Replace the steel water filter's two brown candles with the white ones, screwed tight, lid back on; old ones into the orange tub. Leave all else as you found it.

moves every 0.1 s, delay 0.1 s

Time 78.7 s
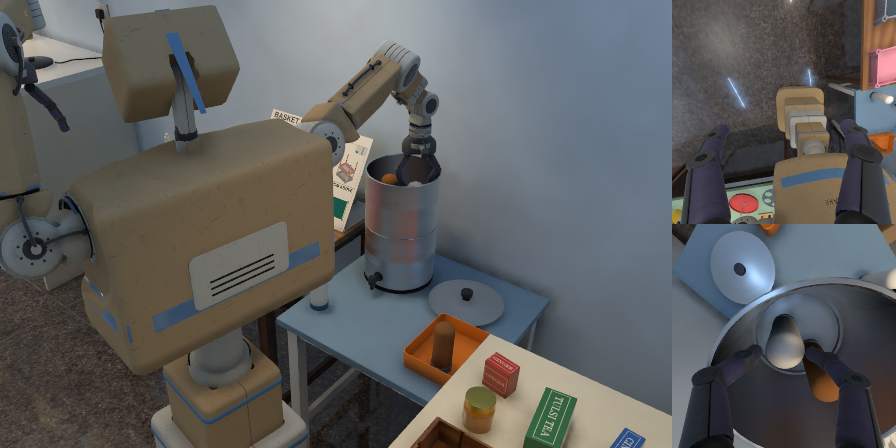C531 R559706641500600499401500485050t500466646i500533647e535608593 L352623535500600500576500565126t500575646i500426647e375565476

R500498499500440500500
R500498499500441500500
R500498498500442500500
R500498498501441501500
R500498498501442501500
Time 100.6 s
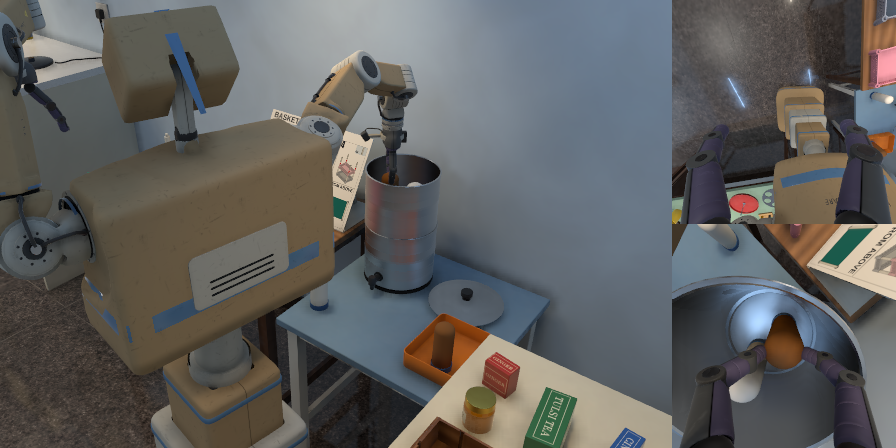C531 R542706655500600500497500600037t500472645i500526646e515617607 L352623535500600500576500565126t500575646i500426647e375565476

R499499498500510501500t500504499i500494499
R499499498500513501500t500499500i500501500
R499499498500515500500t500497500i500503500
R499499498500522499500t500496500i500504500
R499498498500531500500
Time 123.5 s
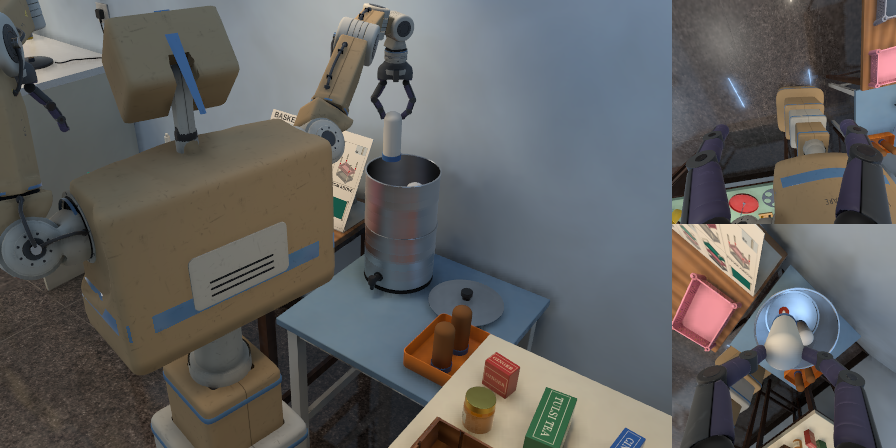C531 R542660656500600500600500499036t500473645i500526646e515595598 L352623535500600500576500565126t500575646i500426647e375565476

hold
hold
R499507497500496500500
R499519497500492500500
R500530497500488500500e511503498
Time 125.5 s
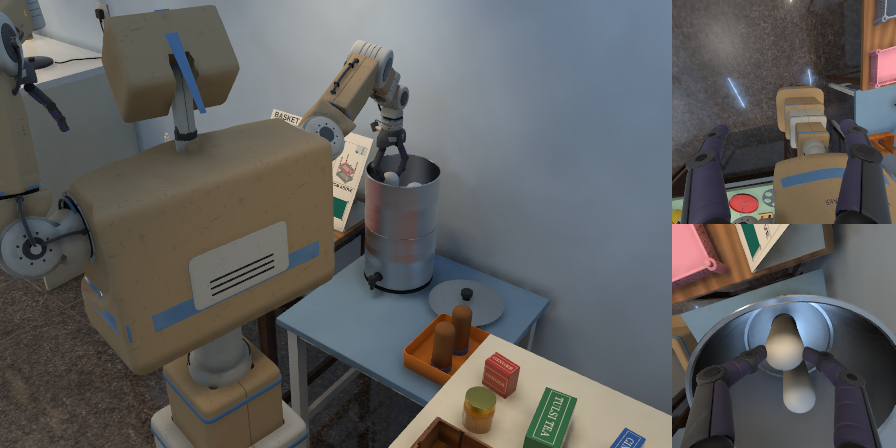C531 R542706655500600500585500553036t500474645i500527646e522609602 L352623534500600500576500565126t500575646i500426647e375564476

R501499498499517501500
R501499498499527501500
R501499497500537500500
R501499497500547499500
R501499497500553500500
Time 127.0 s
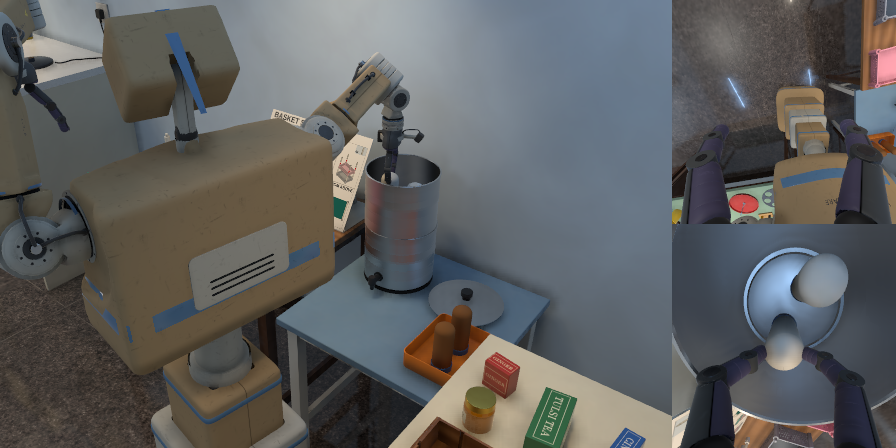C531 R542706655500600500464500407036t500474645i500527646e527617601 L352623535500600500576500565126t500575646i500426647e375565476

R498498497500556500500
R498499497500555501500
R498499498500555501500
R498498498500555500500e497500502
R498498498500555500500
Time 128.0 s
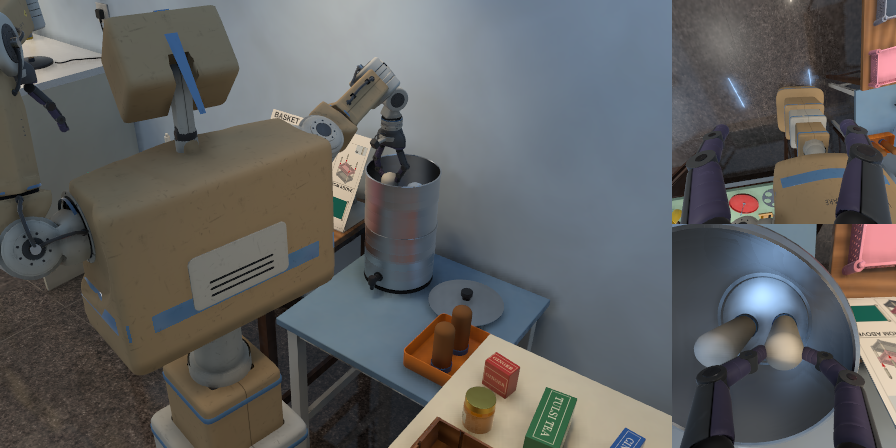C531 R542706655501600500434501576036t500473645i500526646e526621603 L352623534500600500576500565126t500575646i500426647e375565476

R500498499500556501500e497502502
R500499499500555500500
R500498499500556500500e499499501
R501498498501556500500
R501498498501555500500
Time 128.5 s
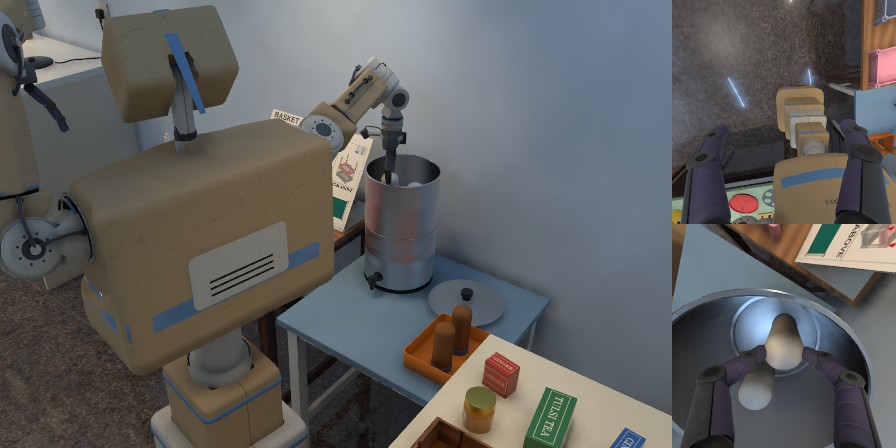C531 R542706655500600499531501595036t500473645i500526646e525620603 L352623534500600500576500565126t500575646i500426647e375565476

R501498498500555500500
R501499498500549500500
R500498497500539499500
R500498497500523499500
R500498497500509500500
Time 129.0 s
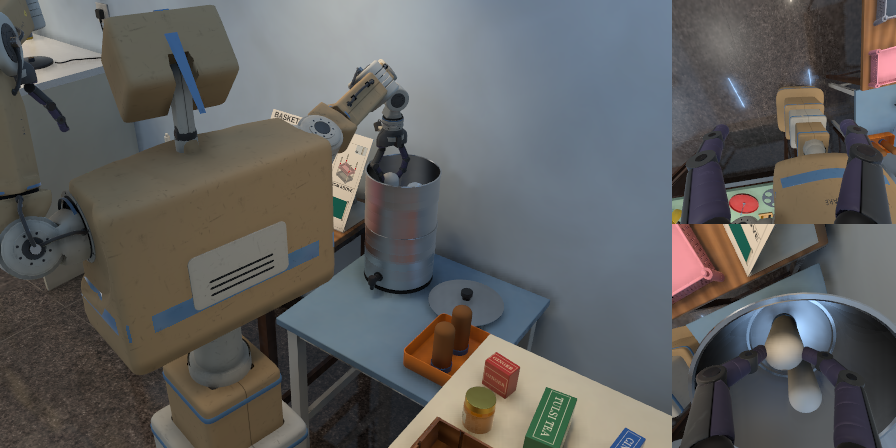C531 R542706655500600500592500539036t500473645i500527646e525623603 L352623535500600500576500565126t500575646i500426647e375564476

hold
hold
R500498497501495500500t500514496i500478493
R500497497501490499500t500501500i500499500
R500496497501487499500t500498500i500502500
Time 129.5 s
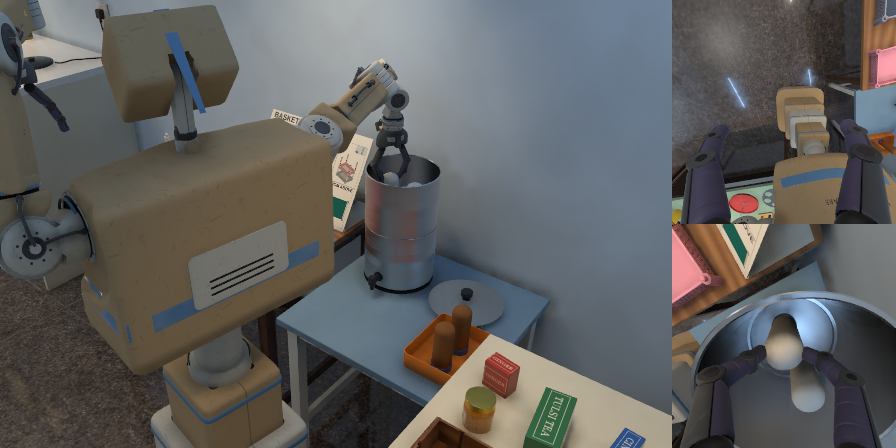C531 R542706655499600500591500541037t500473645i500527646e525623603 L352623535500600500576500565126t500575646i500426647e375564476

R500497497500485500500t500496500i500504500
R500498497500478500500i500504500
R499498498500469500500t500498500
R499497498500456500500
R500497498500447500500
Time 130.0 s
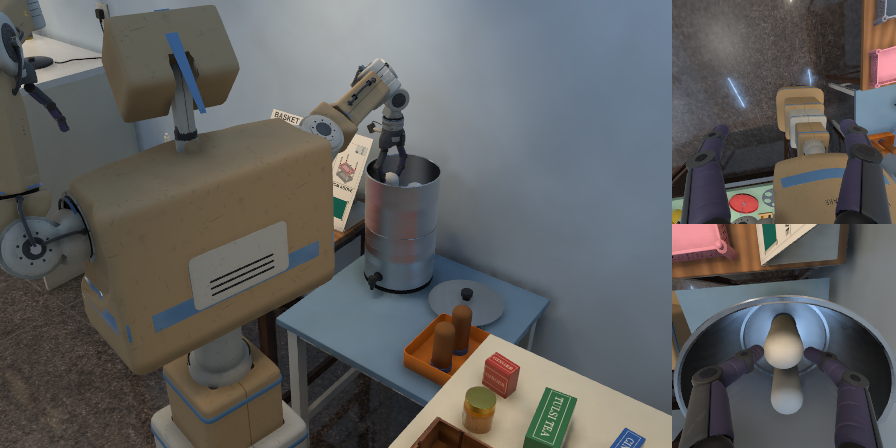C531 R542706655500600500566500575046t500468646i500532647e526621603 L352623534500600500576500565126t500575646i500426647e375564476

R500498498501442500500t500499500i500501500
R499498497501442500500
R499498497500441500500t500498500
R500498498500441500500
R500498498500440500500
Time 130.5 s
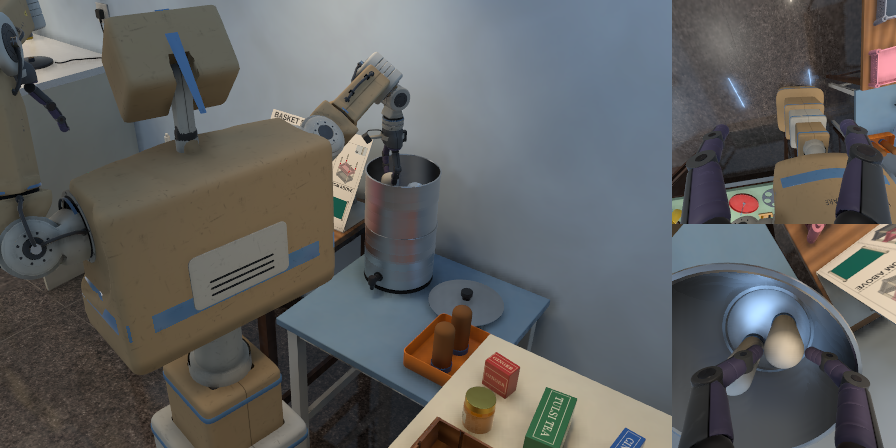C531 R542706655500600500466500594049t500467646i500532647e527617602 L352623534500600500576500565126t500575646i500426647e375564476

R500498498500440500500
R499497498500441500500i500501500
R499498497500441500500
R499497498500441500500
R500498498500441500500
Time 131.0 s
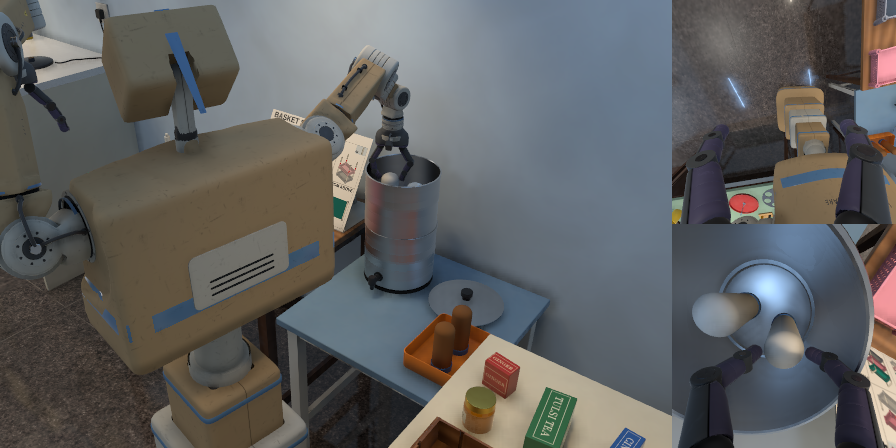C531 R542706655500600499401500513050t500466646i500533647e525613601 L352623534500600500576500565126t500575646i500426647e375564476

R500498498500441500500
R500498498501440500500
R500498498501441500500
R500498498500441500500
R500498498500441500500
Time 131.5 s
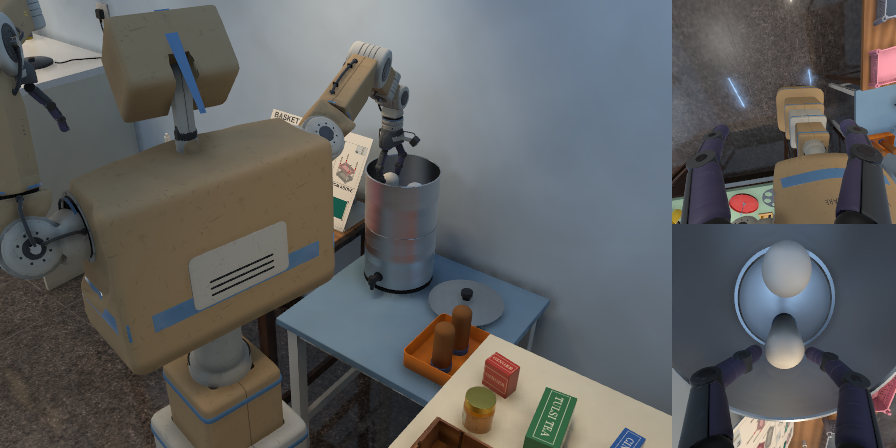C531 R542706655501600500443500418050t500466646i500533647e522610602 L352623534500600500576500565126t500575646i500426647e375564476

R500498498500441501500
R500498498500442501500
R500498498501440500500
R500498498501440500500
R500497498500441500500
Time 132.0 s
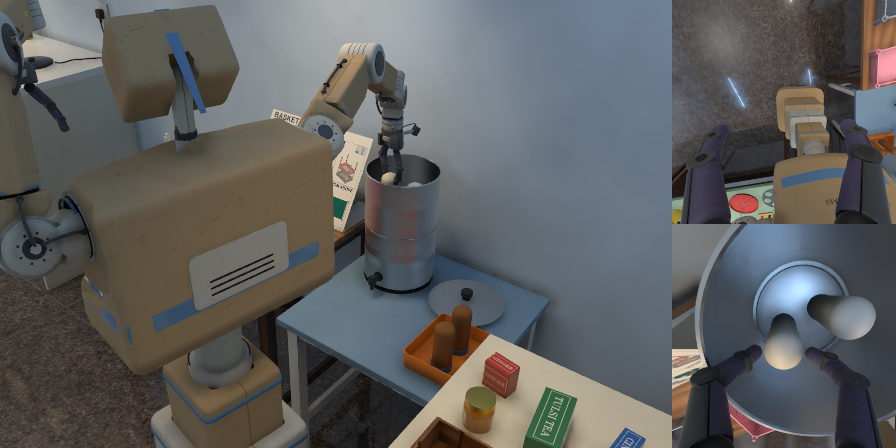C531 R542706655501600500547500412050t500466646i500533647e518609603 L352623535500600500576500565126t500575646i500426647e375564476

R500497499500442500500
R500498498500440501500
R500499498500442501500
R500499498500442501500
R499498498500441501500e501506501
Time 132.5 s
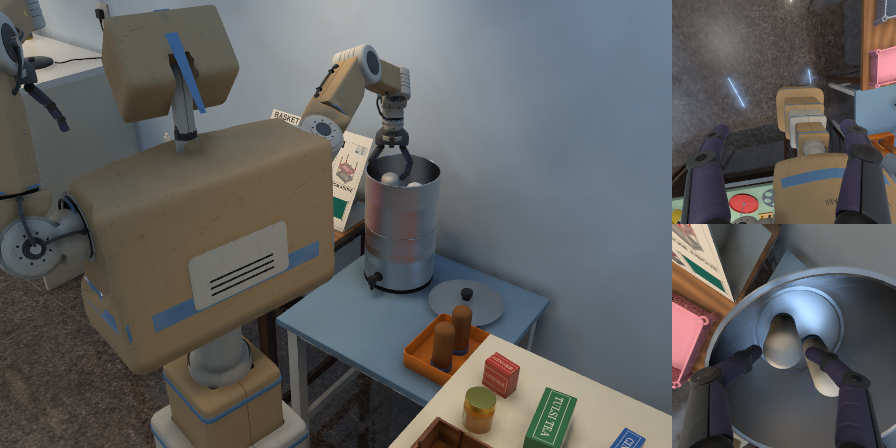C531 R542706655501600500600499501050t500466646i500533647e515612605 L352623534500600500576500565126t500575646i500426647e375564476

R500498497500441500500
R499498498500442500500e501502500
R500498498500443500500
R499498498500450501500
R500498498500460500500
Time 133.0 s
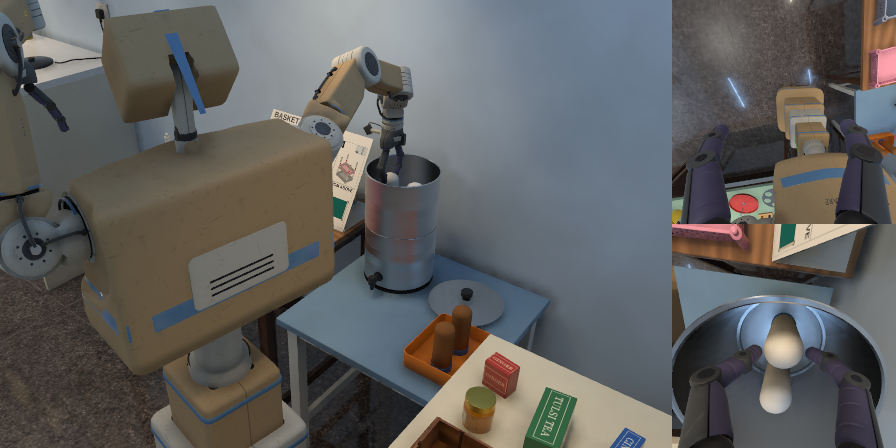C531 R542706655500600500548500588050t500466646i500533647e515614606 L352623534500600500576500565126t500575646i500426647e375565476

R500498498500477500500
R500498498500492500500
hold
hold
R498498498500505501500t500504500i500495500
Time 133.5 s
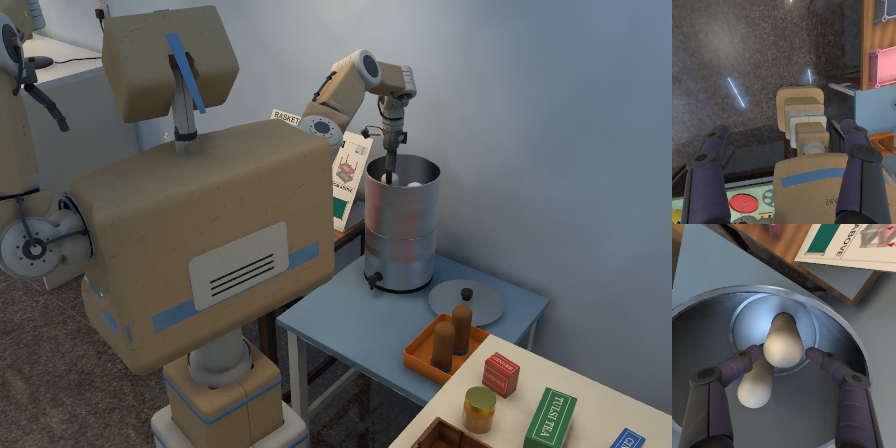C531 R542706655500600500521500598050t500466646i500533647e515616606 L352623534500600500576500565126t500575646i500426647e375565476

R498498498500510501500
R499498498500513500500t500504500i500495500
R499498498501514500500t500504500i500495500
R499497498501517500500t500504500i500499500
R500497498500522500500t500504499i500492498
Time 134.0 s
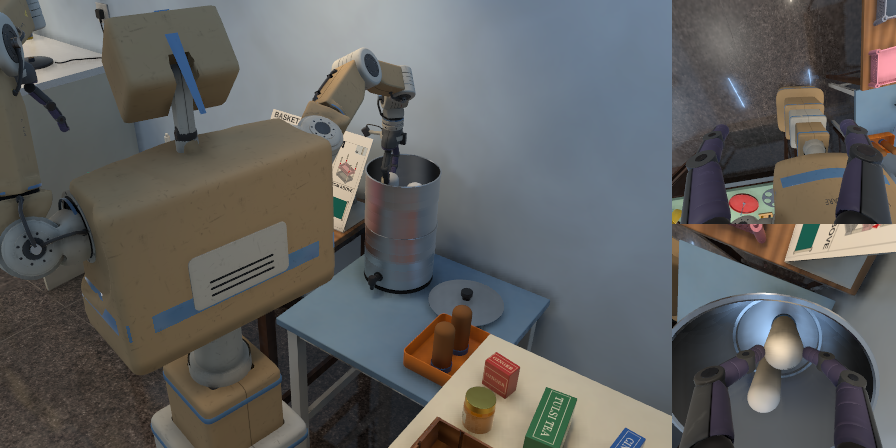C531 R542706655499600501540500592042t500470646i500529647e515615606 L352623535500600500576500565126t500575646i500426647e375565476

R500498498500532500500t500510497i500483495
R500498498500541499500t500515496i500476492
R499498498500548499500
R499498498500553500500t500515496i500476493
R500498498500555500500i500476492
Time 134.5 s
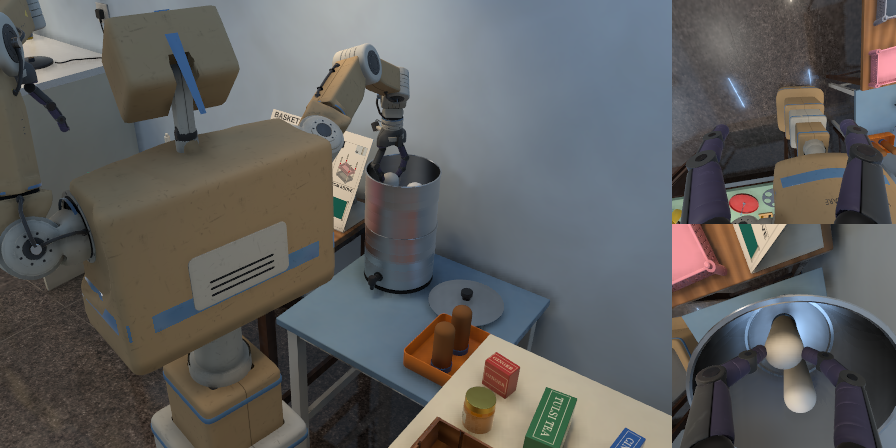C531 R542706655500600500590500543038t500473646i500527646e516612605 L352623535500600500576500565126t500575646i500426647e375565476

R499498497500557500500
R499498498500558499500
R499498498500557499500
R499498498501556500500
R499498498501556500500
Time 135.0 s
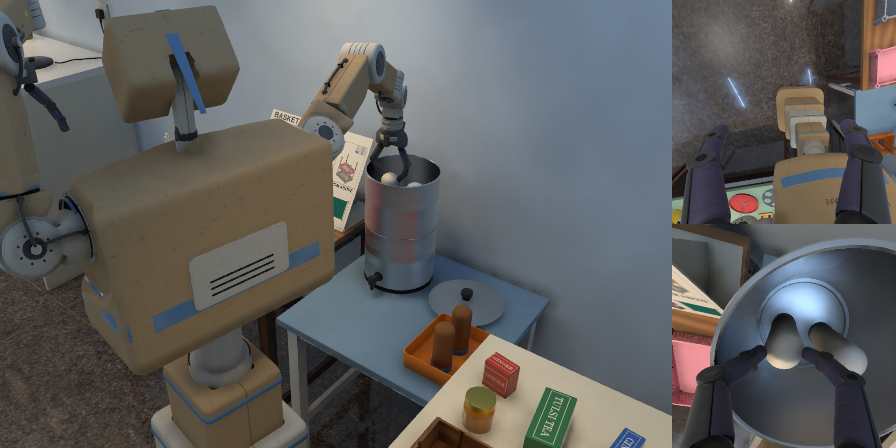C531 R542706655501600500583500444038t500473646i500527646e518609603 L352623535500600500576500565126t500575646i500426647e375565476

R499498498500557500500
R499498498500556500500
R499498498500557500500
R499498498500557500500
R499498498500557500500
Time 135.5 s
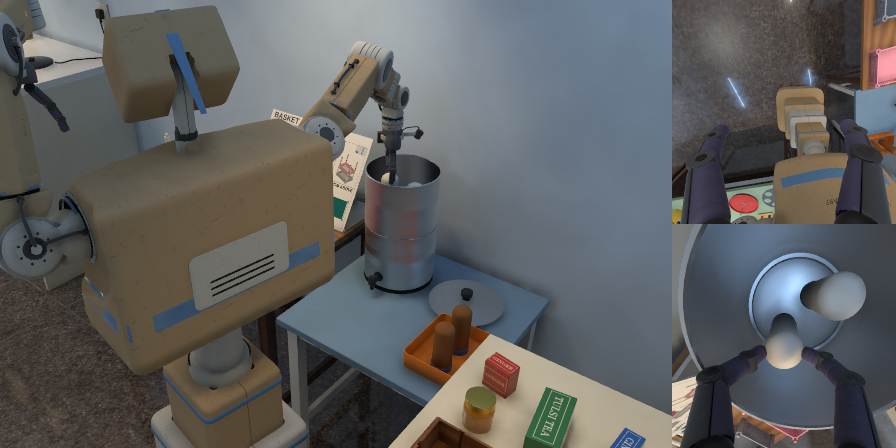C531 R542706655500600500492500400038t500473646i500527646e522610602 L352623534500600500576500565126t500575646i500426647e375565476

R498498499500556500500
R499498499500556500500
R499498499500555500500
R499498499500557500500
R499498499500556500500
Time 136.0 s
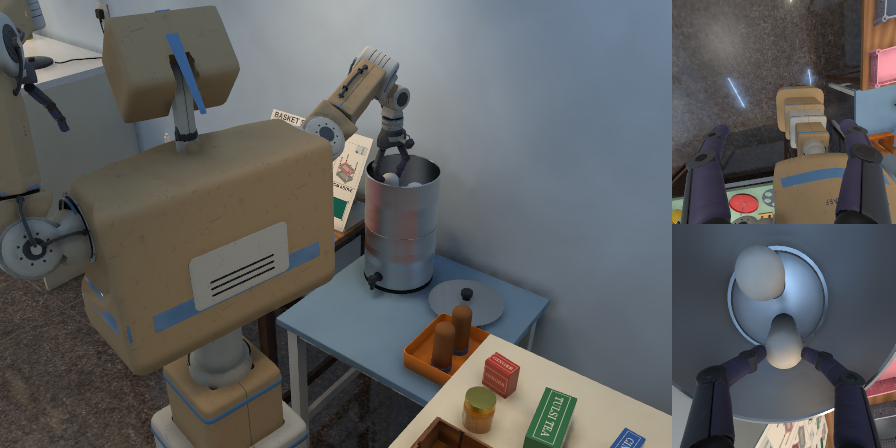C531 R542706655500600499410500455038t500472646i500527646e525613601 L352623534500600500576500565126t500575646i500426647e375565476

R499498499500557500500
R499498499500557500500
R500498499501556500500
R500498499501556500500
R500498499500556500500
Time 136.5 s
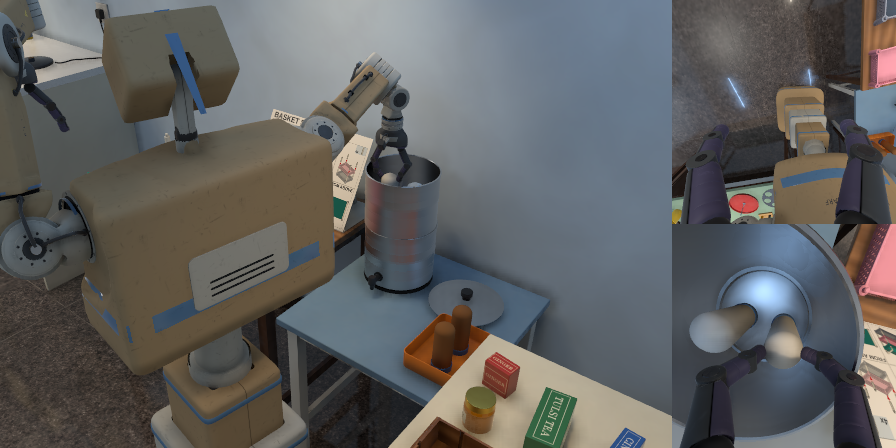C531 R542706655500600500417500556038t500472646i500526646e526618602 L352623535500600500576500565126t500575646i500426647e375565476

R500498498500556500500
R500498498500557500500e499505502
R500498498501556500500
R500498498501556500500e500500499
R500498498500557500500
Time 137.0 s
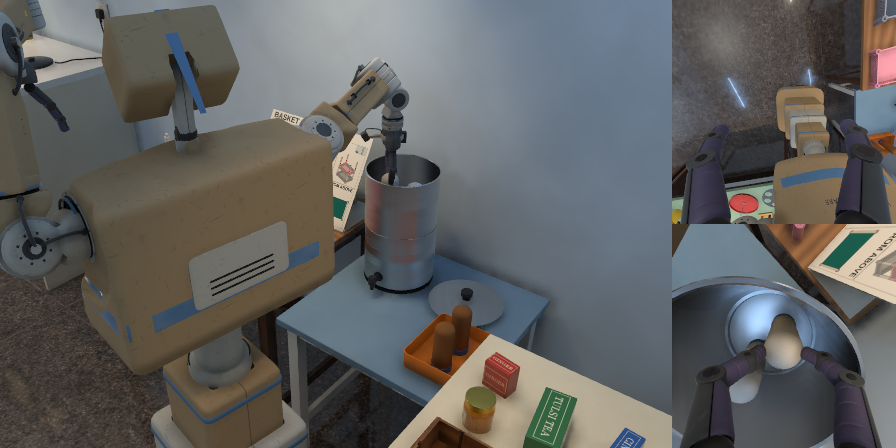C531 R542706655499600500505500600038t500472646i500526646e526621603 L352623535500600500576500565126t500575646i500426647e375565476

R500498498500558500500
R500498497500557500500
R499498497500548500500
R499498497500539500500
R499498497500523500500
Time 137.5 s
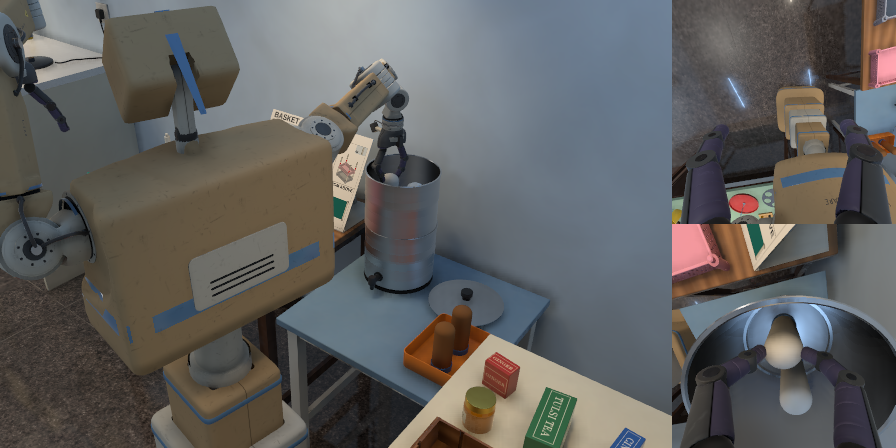C531 R542706655500600500586500552038t500472646i500526646e526622603 L352623535500600500576500565126t500575646i500426647e375565476

hold
hold
hold
R499497497501495499500t500508498i500488497
R499496497501490499500t500501500i500499500
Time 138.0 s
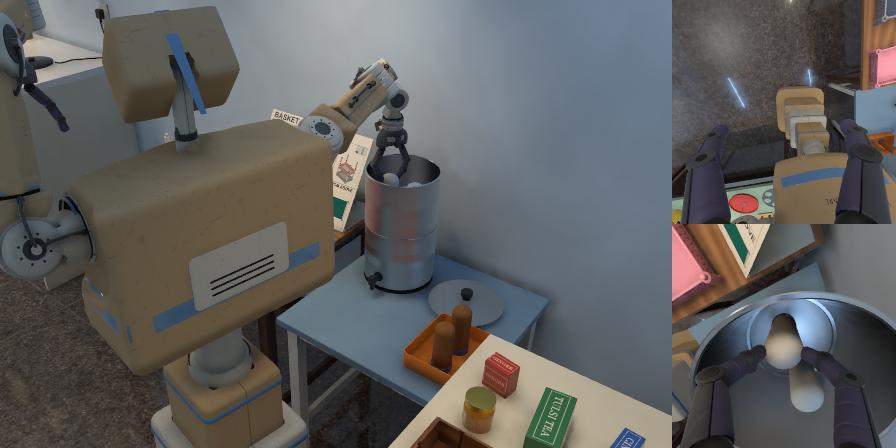C531 R542706655500600500591500541038t500472646i500526646e525623603 L352623535500600500576500565126t500575646i500426647e375565476

R499496497500487500500t500498500i500502500
R500497497500485500500t500496500i500504500
R500497497500478500500t500495500i500504500
R500498498500469500500t500497500i500504500
R499498498500456500500
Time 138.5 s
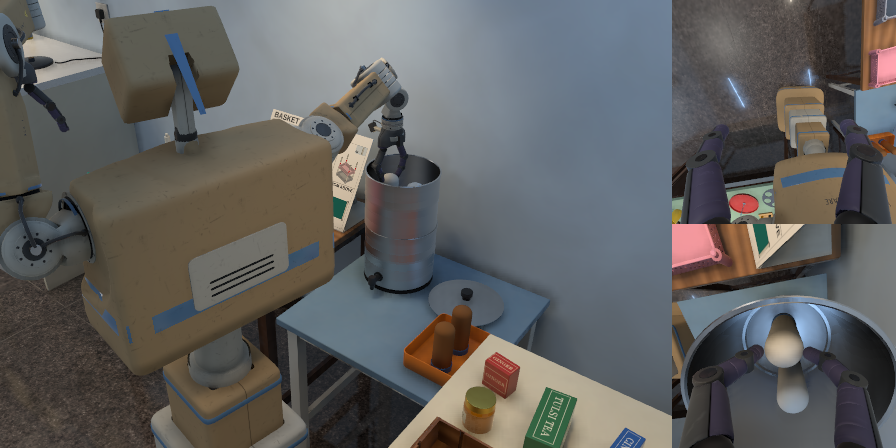C531 R542706655500600501574500568047t500467646i500531647e526622603 L352623534500600500576500565126t500575646i500426647e375565476

R499498498500447500500
R500498498500442500500
R500498497500442500500
R500497497500442500500t500499500
R500497498501441500500
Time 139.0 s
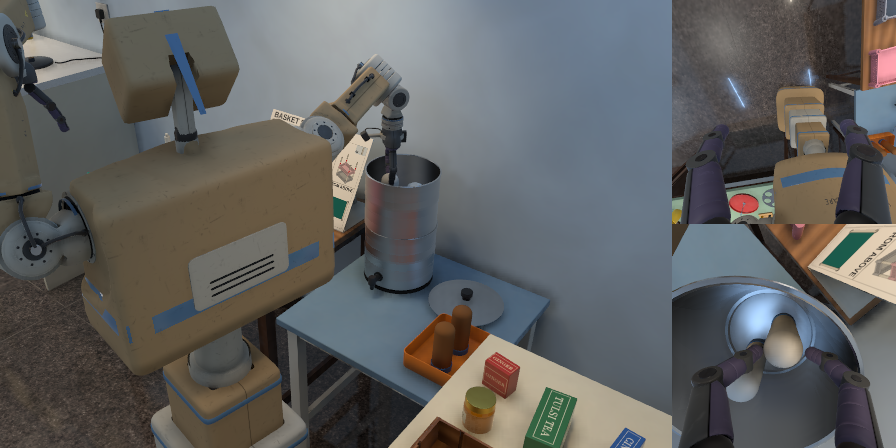C531 R542706655500600500484500599049t500467646i500533647e526619602 L352623535500600500576500565126t500575646i500426647e375565476

R499498498500441501500
R500498497500441500500
R499498498500442500500
R499498498500440500500
R499498498500442500500i500502500
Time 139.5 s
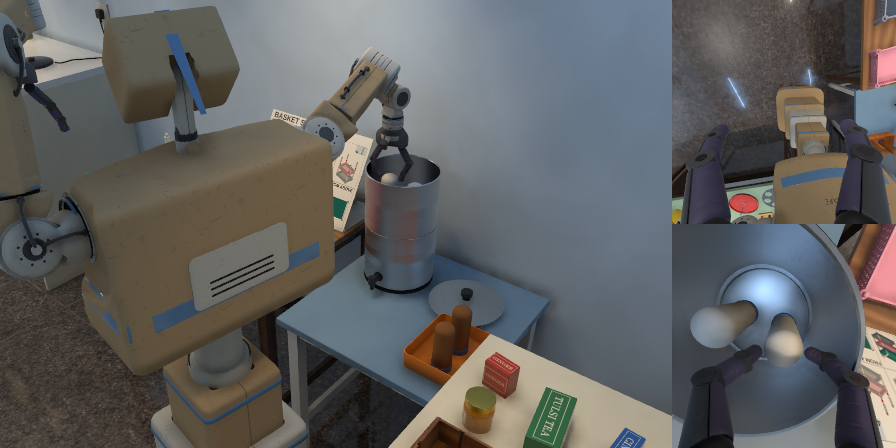C531 R542706655499600499405500531049t500466646i500532647e526614601 L352623534500600500576500565126t500575646i500426647e375565476

R500498498501442500500i500501500
R501498498501442500500
R500498498500441500500
R500497498500441500500
R500498498500442500500
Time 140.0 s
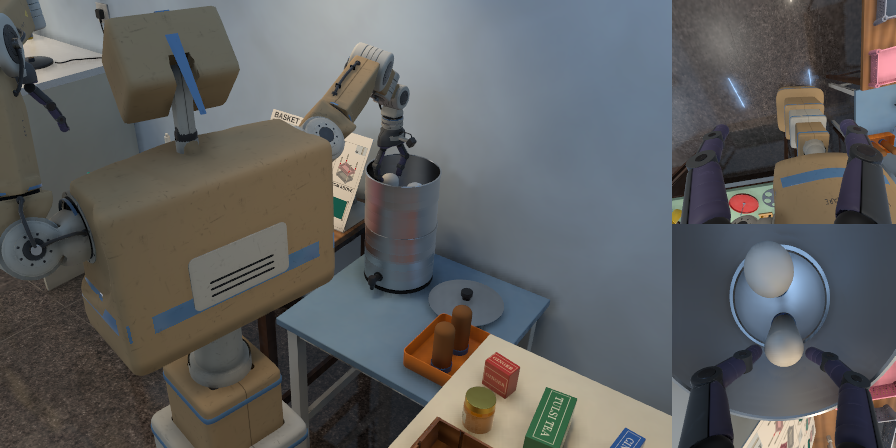C531 R542706655500600499428499431050t500466646i500533647e523611602 L352623534500600500576500565126t500575646i500426647e375565476

R500498498501441500500
R500498498501442501500
R500498498500442500500
R500498498500442500500
R499498498500442500500
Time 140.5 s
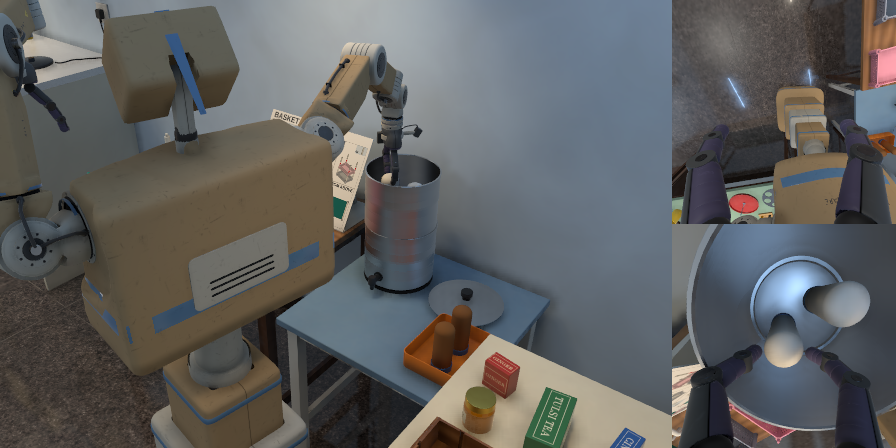C531 R542706655501600499528499404050t500466646i500533647e519609603 L352623534500600500576500565126t500575646i500426647e375565476

R500498498501442501500
R499498498500441501500e493508505
R500498499500442500500
R499498498500441500500
R499498498500441501500
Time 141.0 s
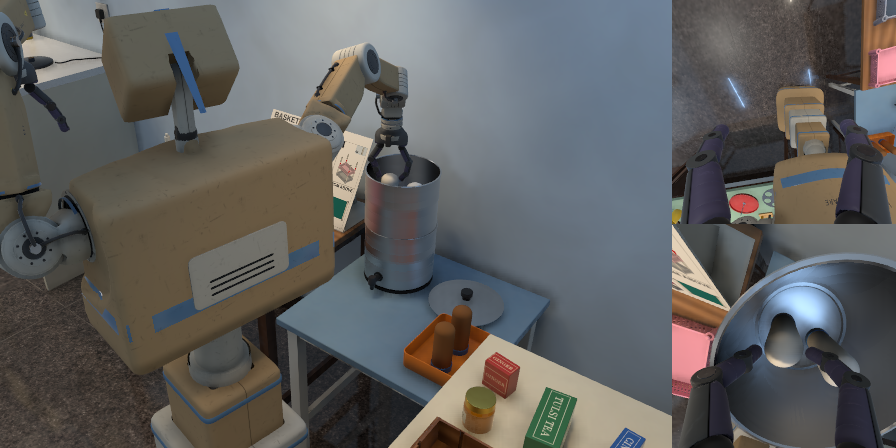C531 R542706655501600500598499480050t500466646i500533647e515611605 L352623535500600500576500565126t500575646i500426647e375564476

R500498498500442501500e502507501
R500499497500443501500e503501499
R499498498500451501500
R499498498500460500500e503503500
R500498498500477500500
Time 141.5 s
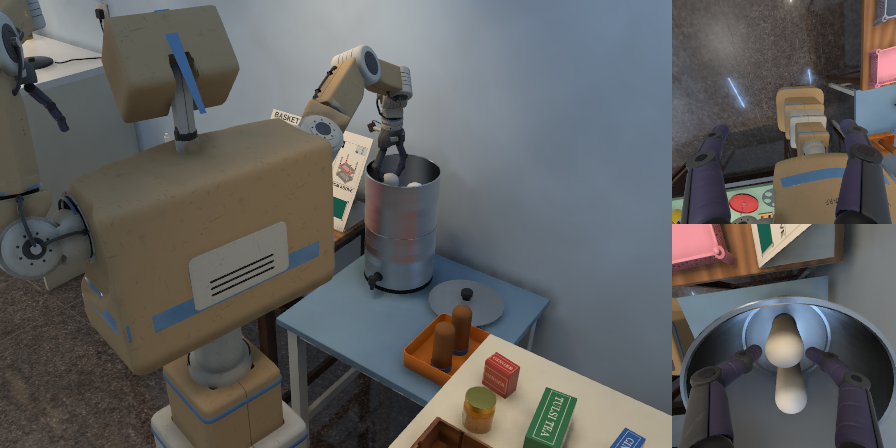C531 R542706655500600500570500571050t500466646i500533647e515613606 L352623534500600500576500565126t500575646i500426647e375565476

R500498498500492500500
hold
hold
R500498498500506500500t500505500i500495500
R500498499500510500500
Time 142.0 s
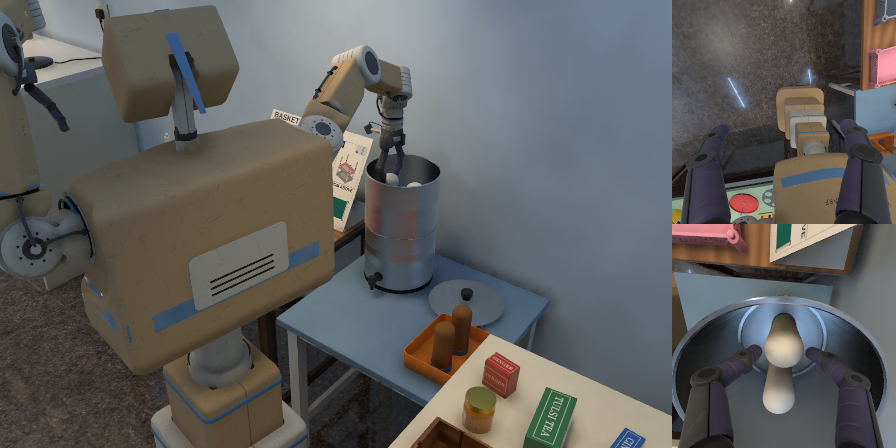C531 R542706655500600500561500579050t500466646i500533647e515613606 L352623534500600500576500565126t500575646i500426647e375565476

R500498499500512500500t500505500i500495500
R500498498501513500500t500505500i500495500
R499498498501517500500t500499500i500495500
R499498498500523500500t500499500i500495500
R500498499500532500500t500511497i500485495
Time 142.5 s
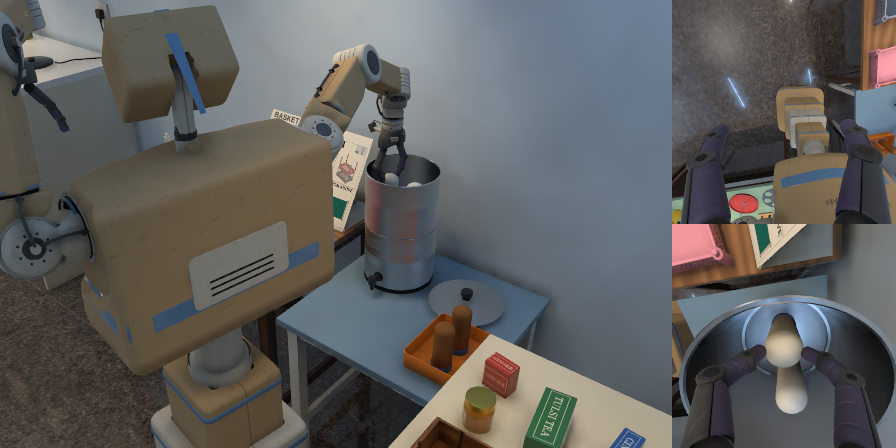C531 R542706655500600501580500560040t500470646i500527647e515612605 L352623534500600500576500565126t500575646i500426647e375565476

R500499498500541500500t500522493i500470488
R500499497500549500500t500530488i500461480
R500498497500556499500t500525490i500465483
R500498497500558499500t500527489i500461481
R499498497500559500500
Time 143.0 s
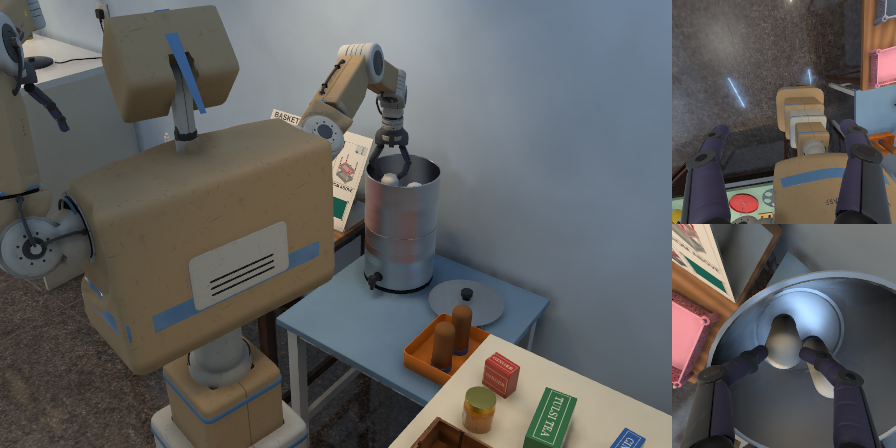C531 R542706656501600500598499479034t500474645i500525646e517610604 L352623535500600500576500565126t500575646i500426647e375565476

R499498497500558500500
R499498497500558500500
R498498498500559500500
R498498498500558500500
R498498498500558500500
